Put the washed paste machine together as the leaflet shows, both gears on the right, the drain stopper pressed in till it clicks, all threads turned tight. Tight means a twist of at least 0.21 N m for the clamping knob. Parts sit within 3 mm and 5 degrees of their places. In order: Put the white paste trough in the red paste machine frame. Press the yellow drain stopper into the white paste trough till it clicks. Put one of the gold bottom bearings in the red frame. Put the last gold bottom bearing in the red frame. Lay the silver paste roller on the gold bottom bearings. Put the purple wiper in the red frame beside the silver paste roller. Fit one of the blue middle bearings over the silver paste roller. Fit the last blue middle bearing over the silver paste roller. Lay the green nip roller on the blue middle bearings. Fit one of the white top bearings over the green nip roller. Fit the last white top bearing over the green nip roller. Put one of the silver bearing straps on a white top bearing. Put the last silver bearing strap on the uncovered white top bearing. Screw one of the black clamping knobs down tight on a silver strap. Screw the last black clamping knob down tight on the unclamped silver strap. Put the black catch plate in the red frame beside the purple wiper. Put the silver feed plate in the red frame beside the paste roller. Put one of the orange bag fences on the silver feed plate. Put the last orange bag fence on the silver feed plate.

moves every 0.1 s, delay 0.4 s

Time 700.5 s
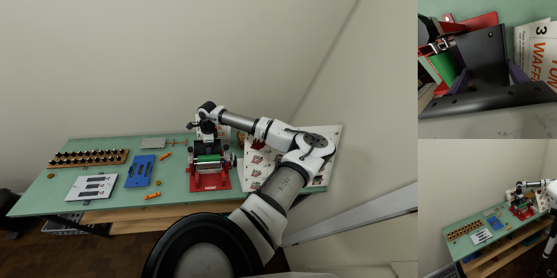C547 R500643366500600499493501600080e567574307

R500504500
R500504500
hold
hold
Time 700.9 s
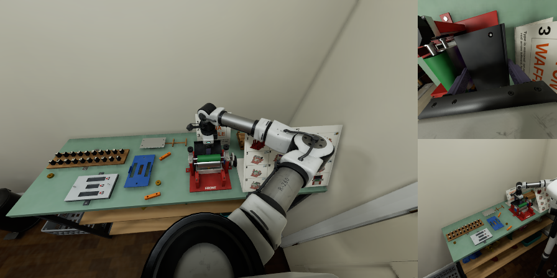C547 R500645366500600499493501600080e567575307

R500502500500499500510
R500502500500499500505
hold
hold
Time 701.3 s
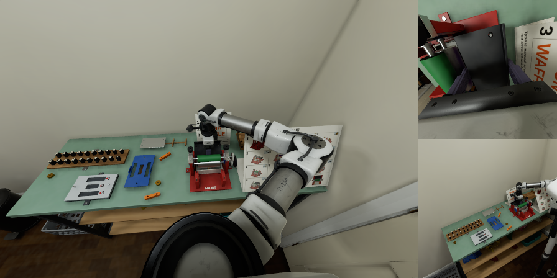C547 R500646366500600500493500600080e567575307

R500494499
R500482499
R497473501
R491468503
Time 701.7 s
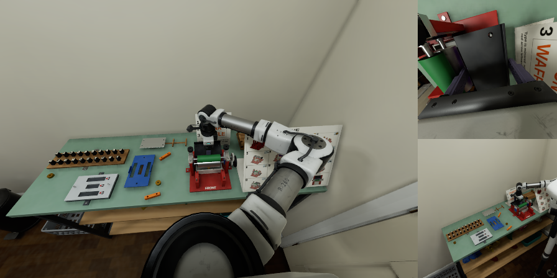C547 R500646366500600500492500600085e567576307

R478472507
R462481511e473493526
R448493515e463500534
R442502517500501500500e455503537
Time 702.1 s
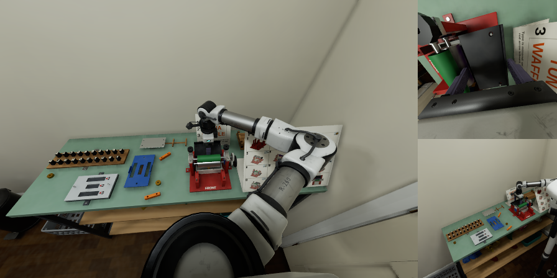C547 R499640366500600500492500600085e567572307

R440508518e452507535
R439513518
R439515518
R439515518
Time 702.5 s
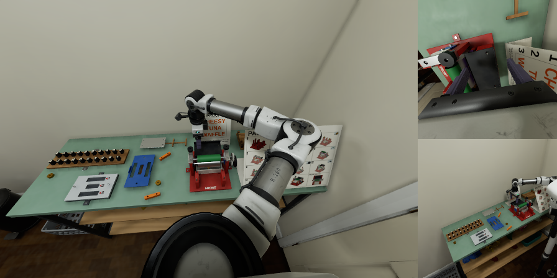C547 R485632370500600500492500600085e557569316

R440514518
R440515518
R442515518501501500500
R443514517
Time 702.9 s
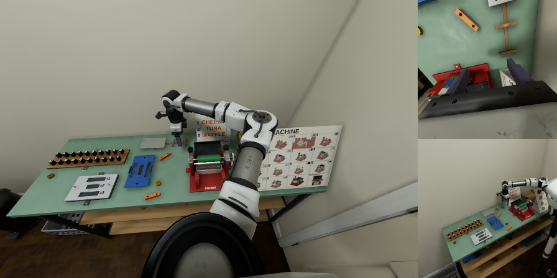C547 R460637378500600499493501600085e536573330

R449512516
R457511513
R470510510
R482511507
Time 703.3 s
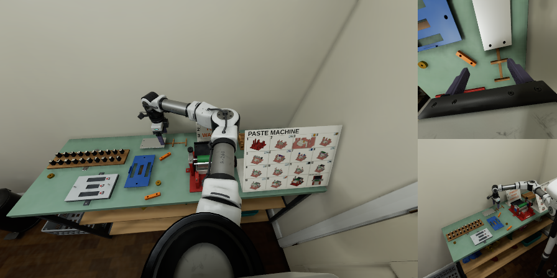C547 R436643385501600499494501600085e511577337

R492509504
hold
hold
hold
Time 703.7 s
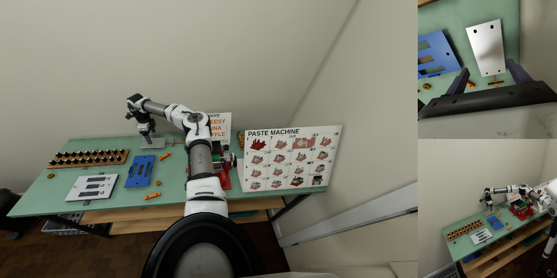C547 R418648390501600499494501600085e489580337

R501505501500500500507
R502511501
R501517501
R501518501
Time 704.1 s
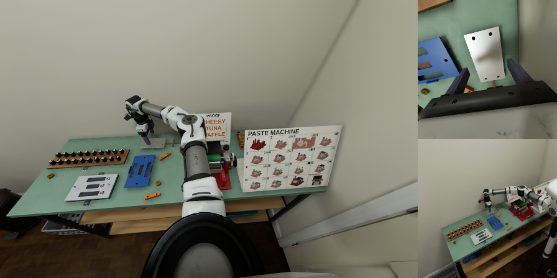C547 R416650391501600500494500600085e486581337

R500518500
R501517500
R500514500
R500510500
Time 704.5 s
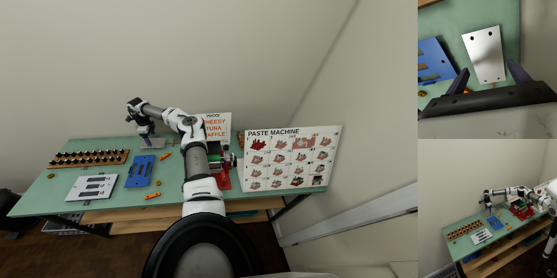C547 R416654391500600500494500600086e486583336

R500505500
hold
R500500500
hold
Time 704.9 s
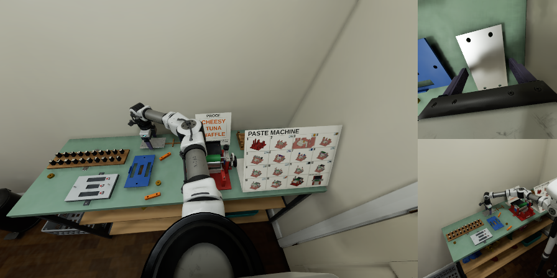C547 R416661391501600500494500600092e485587336

R500500500500500500478
hold
hold
hold
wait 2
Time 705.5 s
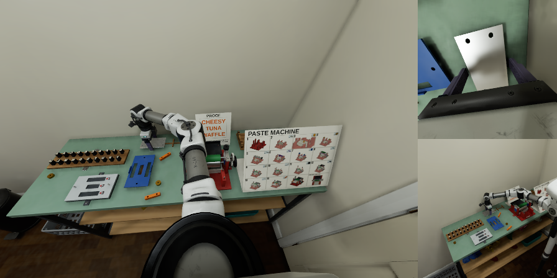C547 R416663391501600500494500600092e485588336

R500498500
R500489500
R501476499
R506459495
R512448491
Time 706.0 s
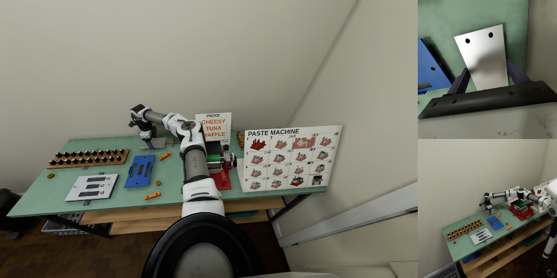C547 R416662391501600500494500600079e485588336

R522445484
R531450477
R540459470
R545467465
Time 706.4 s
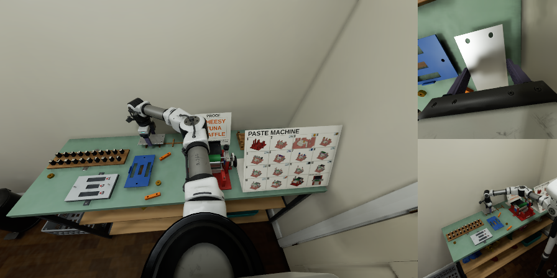C547 R418651390500600500494500600079e488583337

R549476462499500500500
R551482461e561492484
R553486461
R553488460
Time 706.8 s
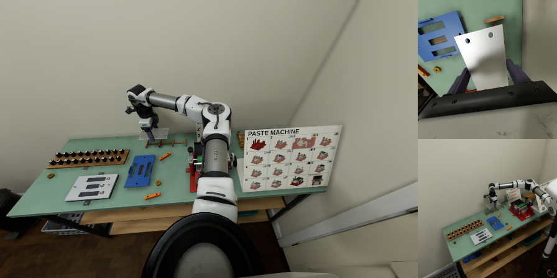C547 R431632380500600501494499600079e507571337

R553488460
R552488460499499500500
R552488460
R552489460
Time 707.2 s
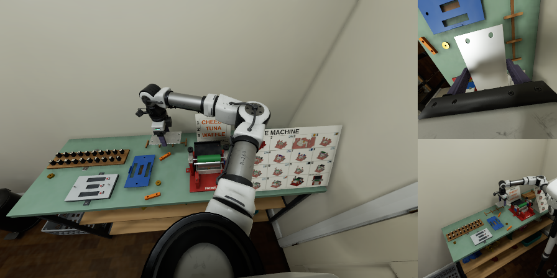C547 R452624364500600501494499600079e532566331

R553491460
R553494460
R551501461
R547509464
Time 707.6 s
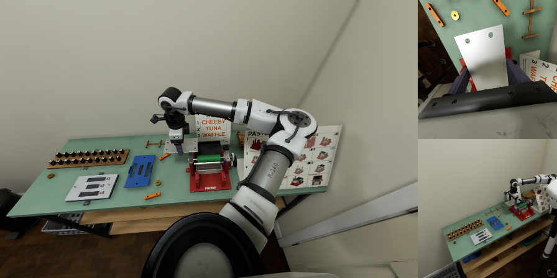C547 R473619348500600501493499600079e555563317

R535522473
R523534483
R510540492e508525488
R503539498
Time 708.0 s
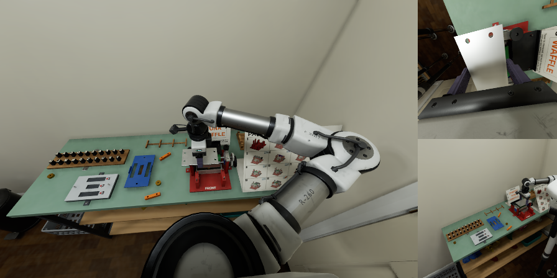C547 R494618331499600501493499600079e574563296

R501532500
R500522500
R500511500
hold
